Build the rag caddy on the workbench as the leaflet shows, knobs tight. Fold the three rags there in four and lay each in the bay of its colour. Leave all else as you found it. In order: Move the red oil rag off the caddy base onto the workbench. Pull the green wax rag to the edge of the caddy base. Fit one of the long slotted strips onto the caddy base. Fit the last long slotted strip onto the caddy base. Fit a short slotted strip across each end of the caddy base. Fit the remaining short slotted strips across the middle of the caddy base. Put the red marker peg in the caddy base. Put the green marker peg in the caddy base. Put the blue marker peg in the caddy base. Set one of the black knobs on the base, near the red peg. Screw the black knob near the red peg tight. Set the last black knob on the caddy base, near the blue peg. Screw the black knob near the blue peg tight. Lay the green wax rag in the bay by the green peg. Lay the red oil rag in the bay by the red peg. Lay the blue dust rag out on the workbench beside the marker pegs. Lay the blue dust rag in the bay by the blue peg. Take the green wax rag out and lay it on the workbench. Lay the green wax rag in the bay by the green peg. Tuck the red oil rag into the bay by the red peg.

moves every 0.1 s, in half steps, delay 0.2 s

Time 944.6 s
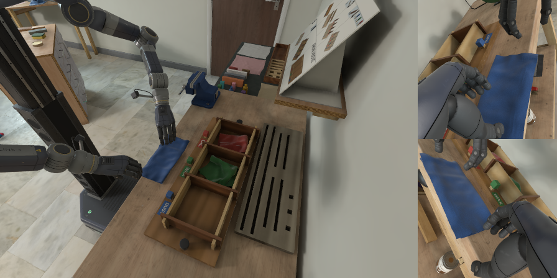C548 R426666356522597509591477534054t515512625i521581625m504581626r487582621l472584609e345577297 L452662399499599483476516596057t515490625i521417625m504417626r487417622l472414609e426601505

R495512493508478485500l500501500 L502508477508514500500
R497512495509482484500i500501500m500501500r500502500l500501500 L502510480508514497500t500501500i500499500m500499500r500499500l500499500
R497514497510486482500m500501500 L503510481507512498500
R497514500512488481500t500499500i500501500m500501500l500501500 L502512483507512498500
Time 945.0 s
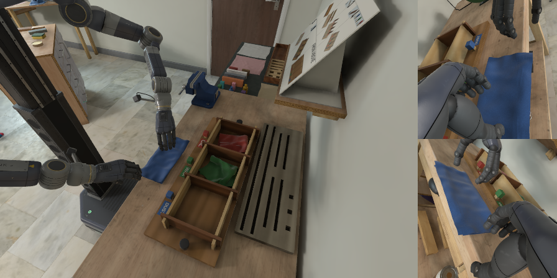C548 R426669354529594518581466547057t515511625i521582625m504582625r487583621l472585609e327594305 L453664394499600491487509599060t515491625i521416625m504416626r487415622l472413609e432599497

R500514503513492479500 L499514486504510498500
R499516504513496479500i500501500m500501500 L499514489504508498500
R500516506513496479500 L501516490504508498500
R500514506516496479500 L499516489504508498500
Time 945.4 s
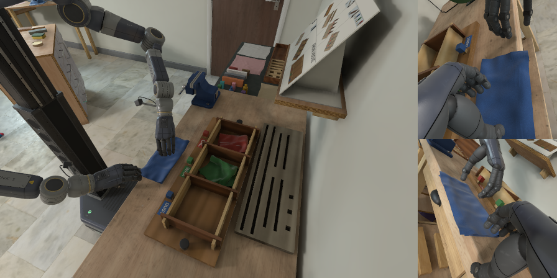C548 R426672354542586529571450549058t515510625i521583625m504583625r487584621l472586609e317611319 L454668391499600495495504600061t515491625i521415625m504415625r487414622l472412609e435598491

R500516506516498479500 L499516489504508498500e510496474
R500514506513500482500r500501500 L500512492503508500500
R499510504509498487500 L500508494503506500500
R499504501505498491500 L500504497
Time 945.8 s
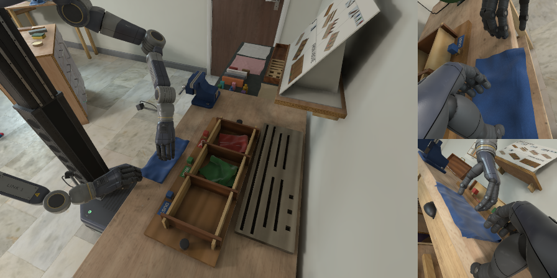C548 R427674356552576538562435544059t515510625i521584625m504584625r487584621l472586609e317619329 L454671388500600499500501600061t515491625i521415625m504415625r487414622l472412609e436598487

R499500501 L500502500
hold
hold
L496504502
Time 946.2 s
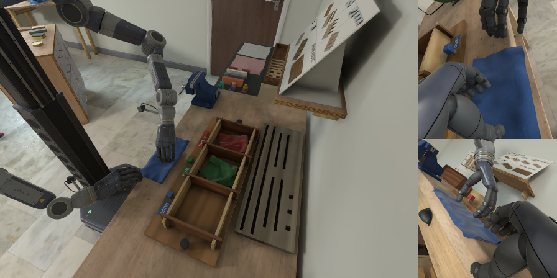C548 R427676356557571542557429541059t515510625i521584625m504584625r487585621l472586609e319622333 L454672387500600500503500600061t515491625i521415625m504415625r487414622l472412609e437598484

L496510502
L497512503
L497510503
hold
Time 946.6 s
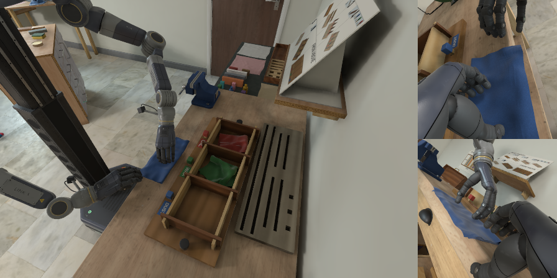C548 R427676356557571542557429542059t515510625i521584625m504584625r487585621l472586609e319622333 L454674388500600500503500600061t515491625i521415625m504415625r487414622l472412609e436599484

L499500501
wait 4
L500498503
hold
hold
hold
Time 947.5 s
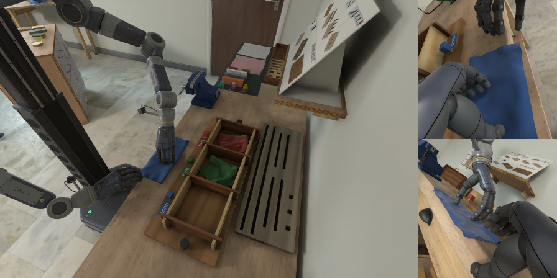C548 R427676356557571541557429542059t515510625i521584625m504584625r487585621l472586609e319622333 L454675388500600500503500600061t515491625i521415625m504415625r487414622l472412609e436600484

L499500501
L497502500
L497504500
L499504501
L499504501
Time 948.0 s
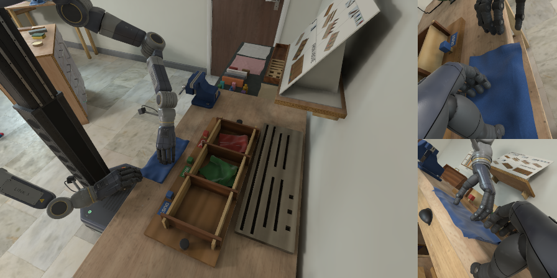C548 R427676356557571541557429542059t515510625i521584625m504584625r487585621l472586609e319622333 L454676388500600500503500600061t515491625i521415625m504415625r487414622l472412609e436600484

L499504501
L499506501
hold
L497504503
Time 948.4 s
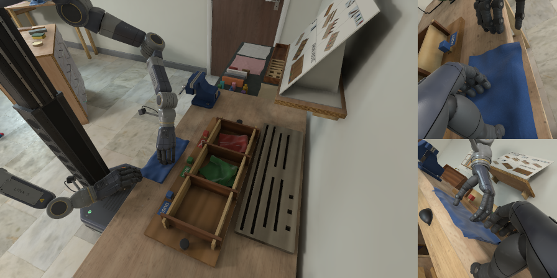C548 R427676356557571541557429542059t515510625i521584625m504584625r487585621l472586609e319622333 L454676388500600500503500600062t515492625i521415625m504415625r487414622l472412609e435601484

hold
hold
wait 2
L499504501500504500500
R499500501 L499504501500506500500t501499499
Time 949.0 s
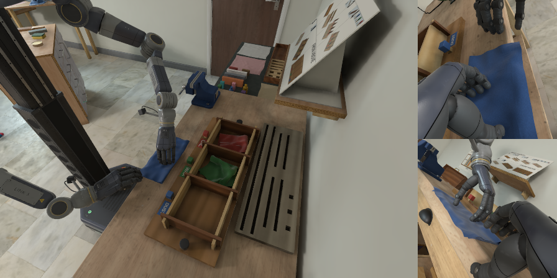C548 R427676356557571541557429542059t515510625i521584625m504584625r487585621l472586609e319622333 L454676388500600500503500600062t515492625i521415625m504415625r487414622l472412609e435601484

L497504503501508501500m500499500
L497504503501510501500
L496504502500512500500
L495504503501512499500t499500501m500498501
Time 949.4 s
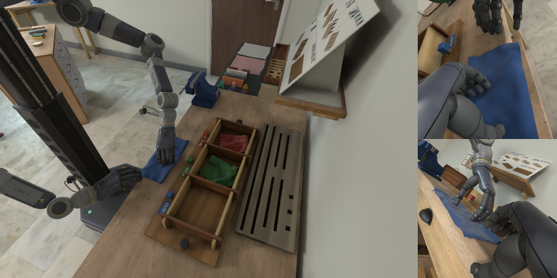C548 R427676356557571541557429542059t515510625i521584625m504584625r487585621l472586609e319622333 L455676388500600500508500600061t516491624i521415625m504415625r487414622l472412609e435601483

L495504503503512500500
R499498501 L496504502501512501500t499501501
L496504502501512501500
L497504503501512501500
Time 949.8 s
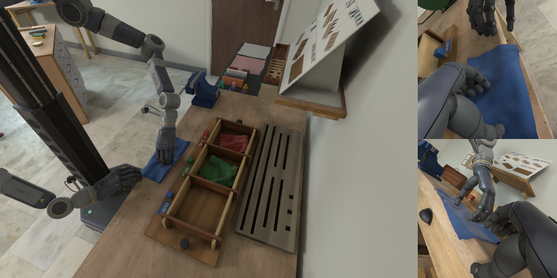C548 R427676356557571541557429542059t515510625i521584625m504584625r487585621l472586609e319622333 L454676388500600500516500599061t515491624i521415625m504415625r487414622l472412609e435602482

L497504503500510500500
L496502504500510500500
L496504504501512499500i500501500m501500500r500502500l500503500
L497504503503512500500t500496500i500503500m500502500r500506500l500506500
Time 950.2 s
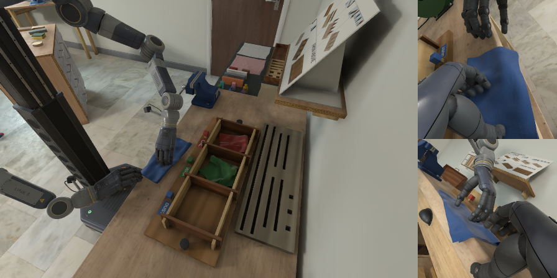C548 R427676356557571541557429542059t515510625i521584625m504584625r487585621l472586609e319622333 L454676387500600499523501597062t515492625i521415625m504415625r487414622l472412609e435602481

L497504503501512501500t500491499i500505500m500503500
L497504503500512500500t500490499i500506500m500503500
L497504503500512500500i500505500m500504500r500504500l500503500
L497504503501512501500t500497500i500505500m500504500r500505500l500505500
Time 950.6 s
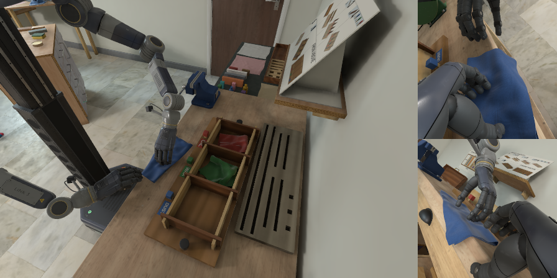C548 R427676356557571541557429542059t515510625i521584625m504584625r487585621l472586609e319622333 L454676388500600500531500595057t515489625i521417625m504416625r487419622l472418609e436602479

L497504503503512500500m500504500r500505500l500505500
L497506503501512499500r500504500l500504500
L497506503500510500500m500502500r500503500l500503500
L498504506501512501500t499500500i500502500m500502500
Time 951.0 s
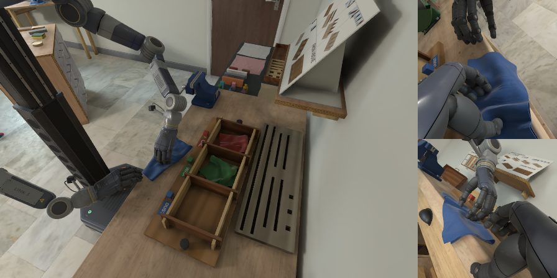C548 R427676356557571541557429542059t515510625i521584625m504584625r487585621l472586609e319622333 L454676387500600500540500592046t516483624i521422625m504421625r487425622l472423609e436602476

L498504506501512499500t499501500i500502500r500502500l500502500
L497504503501510499500i500502500
L497504503500508500500
L496506504501508501500
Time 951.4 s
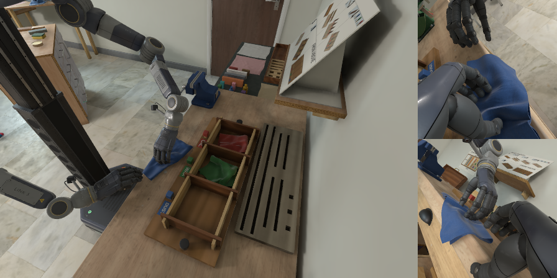C548 R427676356557571541557429542059t515510625i521584625m504584625r487585621l472586609e319622333 L454676388500600500547500588045t516483624i521422625m504423625r487428622l472426609e436602474

Lm500501500r500501500
hold
hold
hold
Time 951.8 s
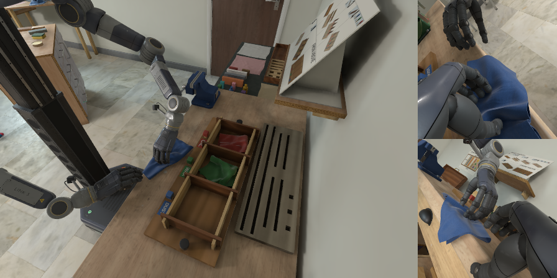C548 R427676356557571541557429542059t515510625i521584625m504584625r487585621l472586609e319622333 L454676388500600500550500586045t515483624i521423625m504424625r487429622l472427609e437601473

hold
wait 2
R502500504 L499500504501500499500r500499500
R503500508 L499494504t500502500i500499500m500498500r500495500l500496500
R505500510500498500500 L499486504t500504500i500495500m500495500r500490500l500491500
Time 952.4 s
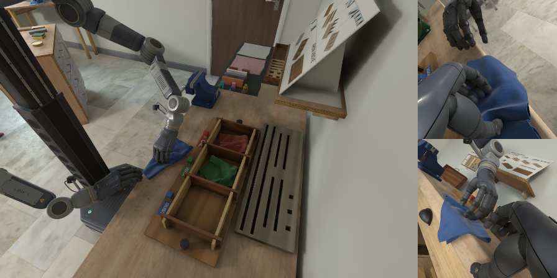C548 R427676356557571542557429542059t515510625i521584625m504584625r487585621l472586609e319622333 L454676388500600500550500586045t515484624i521424625m504424625r487429622l472427609e437601474

R505500512 L497478503t500503500i500496500l501493500
R505500512500498500500 L497476503l501495500
R506500514 L500476506t500499500i500501500m500501500r500499500l500499500
R506500514 L500478508t500499500
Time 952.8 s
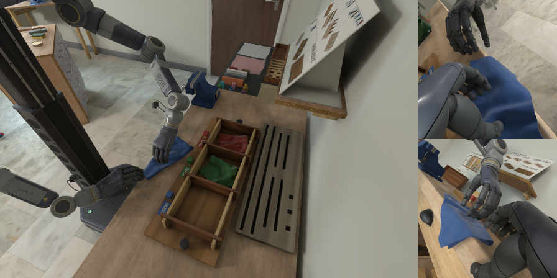C548 R429676358557571542557429542059t515510625i521584625m504584625r487585621l472586609e321622333 L454672388500600501550499586052t515487624i521420625m504419625r487420622l473418609e437600475

R506500514500498500500 L501480511
R506500514 L501480514
R506502514500498500500 L502482515
R506500514 L501484517
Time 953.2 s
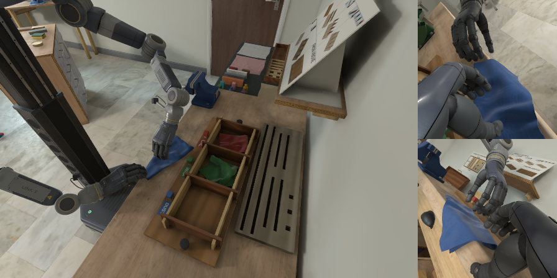C548 R431676361556571543556429543059t515510625i521584625m504584625r487585621l472586609e323623333 L454668390500600501550499586050t515486624i521421625m504421625r487420622l472418609e438599478

R505500512499498499500 L502484518e504490517
R505500512 L502484518e504488517
R506500514500498500500 L501486517
R506500514 L502484518
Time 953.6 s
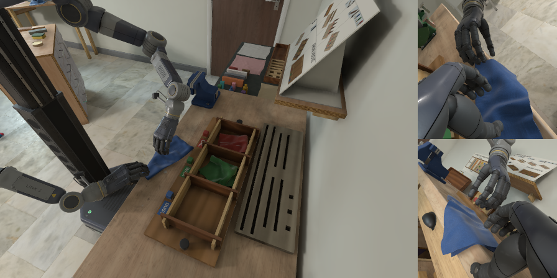C548 R432677363556571543555429544059t515510625i521584625m504584625r487585621l472586609e324623333 L455665393500600501550499586050t515486624i521421625m504421625r487420622l472418609e438597481

R505500512500498500500 L502484518
R505500512 L504484517
R505500512500498500500 L502484515
R505502512 L501484517
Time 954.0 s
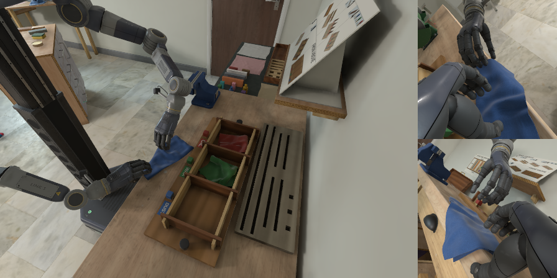C548 R434677366555571544555429545059t515510625i521584625m504584625r487585621l472586609e326624333 L456661397500600501550499586050t515486624i521421625m504421625r487420622l472418609e438596485

R505502512500498500500 L501486517
R503500511 L501488514
R502498507 L502492510
R500498503 L499496504
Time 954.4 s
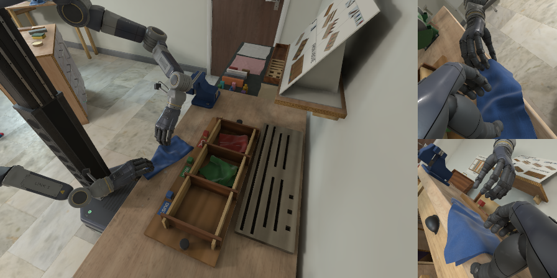C548 R435678369554571545555429545059t515510625i521584625m504584625r487585621l472586609e328625334 L457658400500600501550499586050t515486624i521421625m504421625r487420622l472418609e438595488

L497498503
hold
hold
R499500504500498500500t500498500i500501500m500502500r500501500l500501500
R500502506t500497500i500503500m500503500r500503500l501501500
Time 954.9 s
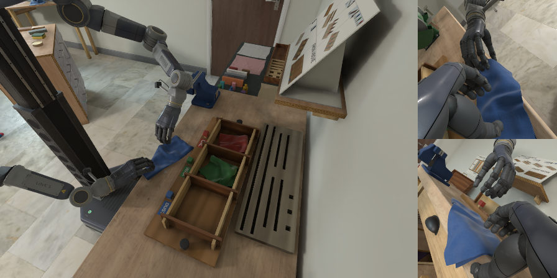C548 R436678369554571545554429545059t515510625i521584625m504584625r487585621l472586609e328625334 L457658401500600501550499586050t515486624i521421625m504421625r487420622l472418609e438595489

R503504505500498500500t500497500m500503500
R505504507t500496500i500504500m500504500r500503500l501501500
R506504508500498500500l500502500
R506504508500496500500t500497500i500503500m500503500r500503500l500502500
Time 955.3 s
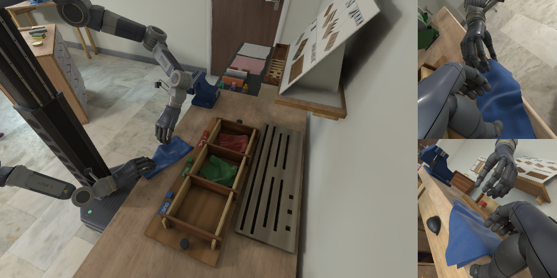C548 R437679370553571546554429546066t515506625i521587625m504588625r487588621l473588609e330625334 L457658401500600501550499586050t515486624i521421625m504421625r487420622l472418609e438595489

R503504508l500503499
R503504508t500499500
R503502511
R503500511
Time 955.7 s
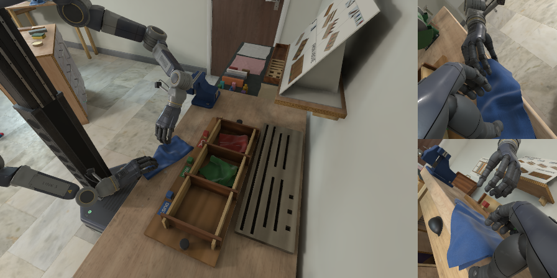C548 R438680372552571547553429547072t515503625i521590625m504590625r487591621l473590609e333625334 L457658401500600501550499586050t515486624i521421625m504421625r487420622l472418609e438595489

R502500510e505506510
R503498511
R503498511
R502496513
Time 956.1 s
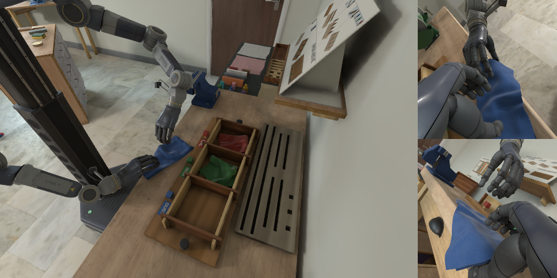C548 R439680374552571547553430547073t516502625i521590625m504590625r487591621l473590609e333626336 L457658401500600501550499586050t515486624i521421625m504421625r487420622l472418609e438595489

R502496513
R501496511
R500498508t499502500
R500498506
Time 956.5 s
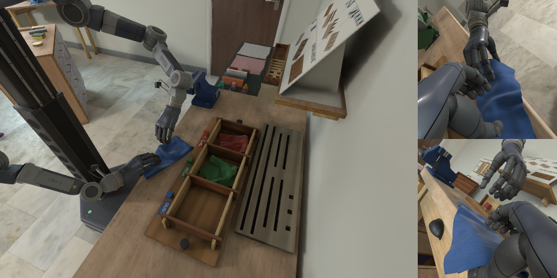C548 R440679377552571547553429547073t516502625i521590625m504590625r487591621l473590609e334626336 L457658401500600501550499586050t515486624i521421625m504421625r487420622l472418609e438595489

Rt499502499
hold
Rt498502500
hold
Rm500499500r500499500
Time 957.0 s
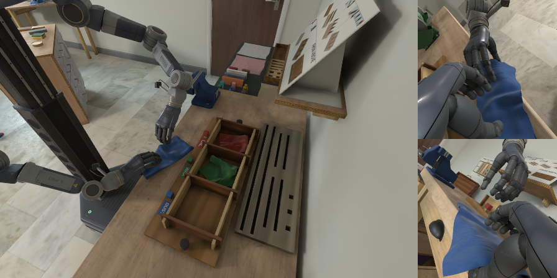C548 R440679377552571547553429547072t515503624i521590625m504590625r487591621l473590609e334627336 L457658401500600501550499586050t515486624i521421625m504421625r487420622l472418609e438595489

R499496501t498502500
R499494501t499503500i500499500m501500500r500497500l499499500
R496492502t499502500m500499500r500499500l499501500
R496490502t499502500m500500499r500498500l499500500
R496488504499498499500t500506500i500497500m500498500r500495500l500498500
R493490505t500511500i500495500m500497500l500497500
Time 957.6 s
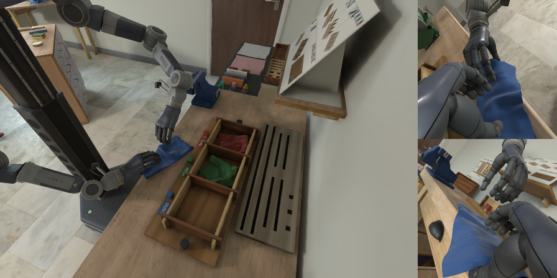C548 R440678377552571547553429547070t515505624i521589625m504589625r487589621l473589609e333626336 L457658401500600501550499586050t515486624i521421625m504421625r487420622l472418609e438595489

R493490502t501517499i500491500m500495500r500496500l500498499
R493492502i500492500m500494500r500496500l499499499
R492492503t499493500i500501500m500498500r500501500l500501499
R492490503i500502500m500499500r500501500l500502499
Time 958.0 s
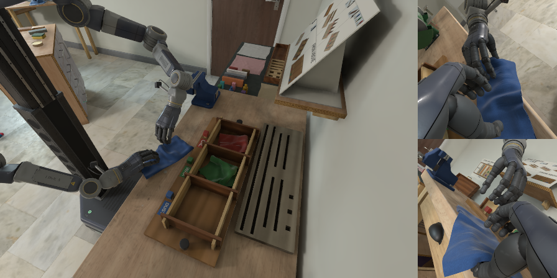C548 R439676378552571547553430548051t516518624i521582625m504585625r487583621l473584610e331626335 L457658401500600501550499586050t515486624i521421625m504421625r487420622l472418609e438595489

R492490503t499492501i500502500
R492492500t500501500r500497500l500498500
R492492500t500508500i500497500m500499500r500494500l500495500
R492492500t500503500m500497500r500498500l500498500
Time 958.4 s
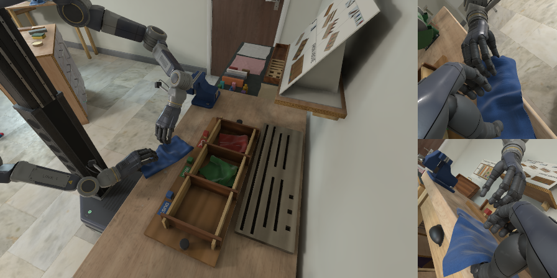C548 R438674378552571547553429548058t515510624i521583625m504583625r487584621l473585609e330625334 L457658401500600501550499586050t515486624i521421625m504421625r487420622l472418609e438595489

R494494500t500505500i500497500m500498500r500496500l500496500
R494496500t500498500i500499500m500498500r500501500l500502500
Rt500498500i500501500
Ri500501500
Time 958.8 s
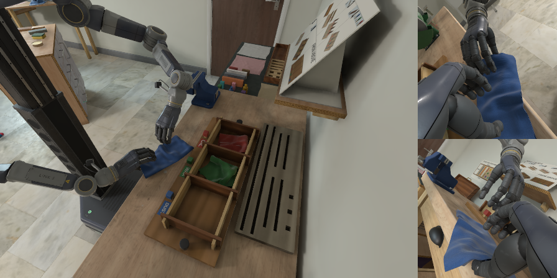C548 R436673378552571547552430548050t515516624i521580625m504581625r487579622l473580609e328625334 L457658401500600501550499586050t515486624i521421625m504421625r487420622l472418609e438595489

hold
hold
hold
R497498500503502497500
R497498500504502496500t500501500r500498500l500497500
